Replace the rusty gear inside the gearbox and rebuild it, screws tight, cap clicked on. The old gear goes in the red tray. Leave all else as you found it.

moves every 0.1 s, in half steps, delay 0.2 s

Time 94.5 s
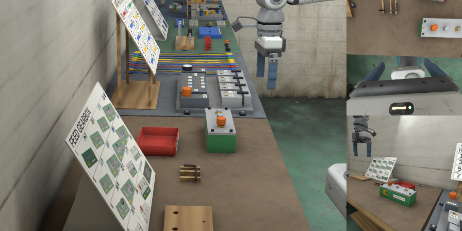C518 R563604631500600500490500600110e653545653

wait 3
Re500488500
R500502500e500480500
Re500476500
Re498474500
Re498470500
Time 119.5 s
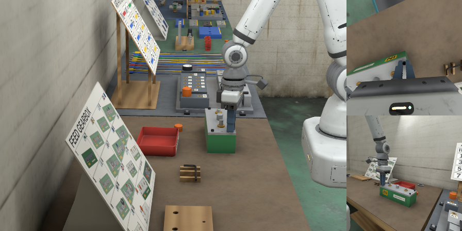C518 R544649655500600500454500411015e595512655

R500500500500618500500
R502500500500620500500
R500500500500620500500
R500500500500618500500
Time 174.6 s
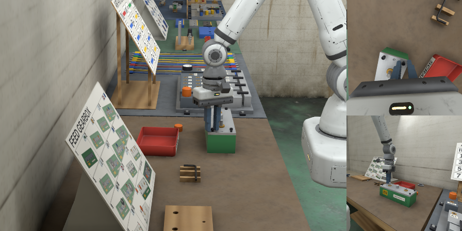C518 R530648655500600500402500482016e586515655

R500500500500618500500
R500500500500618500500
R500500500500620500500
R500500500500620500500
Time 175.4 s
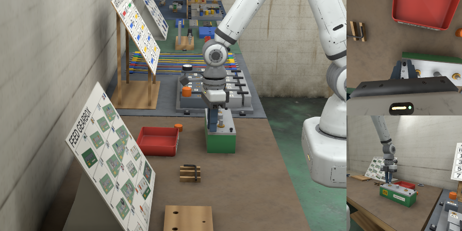C518 R530648655500600500504500600016e586515654

R500498500500620500500
R500500500500620500500
R502500500500618500500
R502500500500618500500
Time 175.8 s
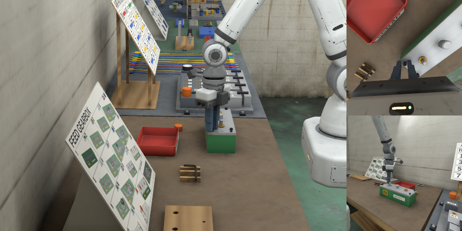C518 R530648655500600500581500559016e586515655

R500500500500618500500
R500500500500618500500
R500500500500620500500
R500498500500620500500
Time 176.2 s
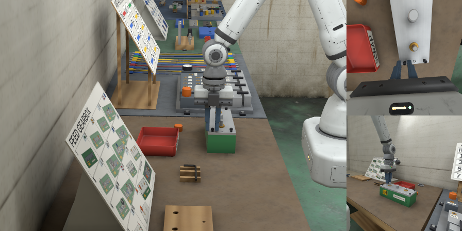C518 R530648655500600500597500474016e586516655

R500500500500618500500
R500500500500602500484
R500500500500520500500
R500498500500430502500
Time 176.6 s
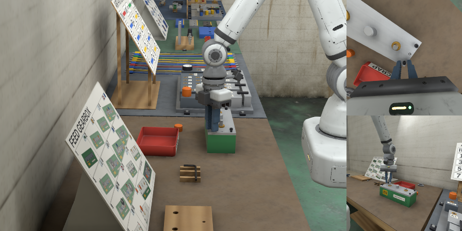C518 R530648655500600500541500409016e586516655

R500498500500388502500
R500500500500380500500
R500500502500380500500
R498500502500382500500
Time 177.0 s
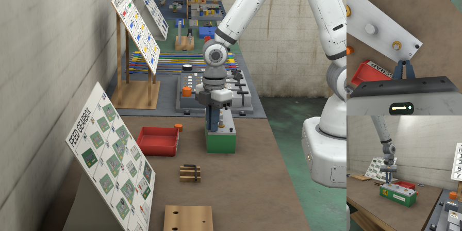C518 R530648655500600500579500439009e586515655

R498500502500382500500
R498500502500380500500
R496500502502380502500
R496500502500380502500
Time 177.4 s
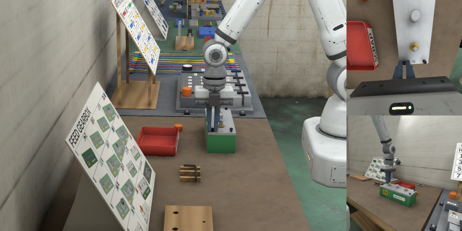C518 R530648655500600499597500523009e586515655

R494500502500382500500
R494500502500382502500
R494500500500380502500
R494500500500380502500
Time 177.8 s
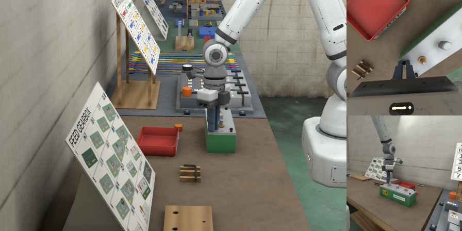C518 R531648655501600500543500590009e586515655

R494500500500382502500
R494500498500382502500
R494500498500380502500
R494500496498380502500
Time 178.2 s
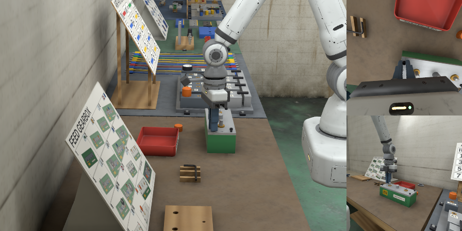C518 R531648656501600500456500590008e586515655

R494498496498382502500
R494498496498382502500
R496498496500380502500
R496498496500380502500
